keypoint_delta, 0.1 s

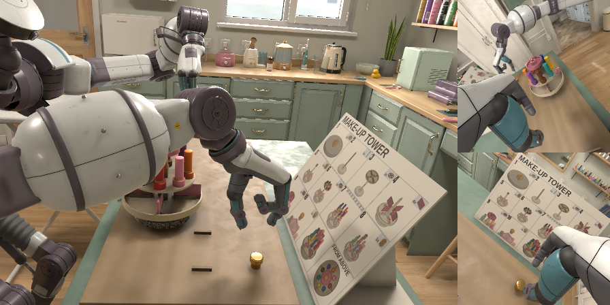R 83 380 580, 2 100 1, 98 -2 22, 23, tips 21 28 153, 22 88 154, 9 54 93. L -107 283 1018, 0 100 1, -17 -1 99, 19, tips 21 -30 153, 22 -85 155, 9 -55 93. Camera 1343, 3 39 92, 100 -7 0

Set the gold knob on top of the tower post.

R506534495498500497507500499t500500500i500500500m500500499 L500500500499500505500500496t500500500i500500500m500500500
